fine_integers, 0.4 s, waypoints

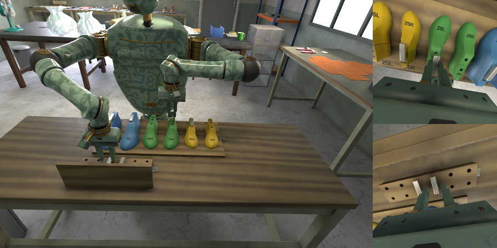R 586 -101 62, 0 0 -100, 0 -100 0, 30. L 366 122 120, 1 0 -100, 0 -100 0, 13. Base. Camera 1116 157 590, -82 3 -57, 1 100 5
58562,-10109,6182,31415,51,-57,2984,36554,12217,12025,31412,27,81,1284,0,0,0

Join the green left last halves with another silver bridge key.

58533,-10106,5860,31418,52,2,2984,36578,12311,11667,31407,24,90,29,6,12,3
